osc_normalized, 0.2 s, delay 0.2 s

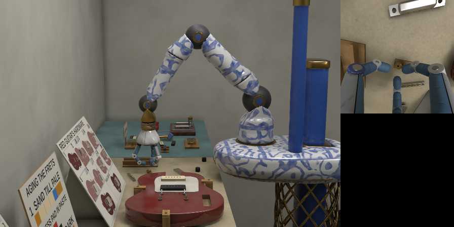R 488 -2 35, 0 0 -100, 30 95 0, 25, tips 0 -24 132, 16 10 131, -16 9 131. Base. Camera 387 1869 600, 1 -98 -19, -100 -1 -1

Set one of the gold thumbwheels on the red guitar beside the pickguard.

[0.001, 0.000, -0.069, 0.000, 0.000, 0.000, 0.58, 0.000, 0.000, 0.000, 0.000, 0.000, 0.000, 0.000, 0.000, 0.000, 0.000, 0.000, 0.000]
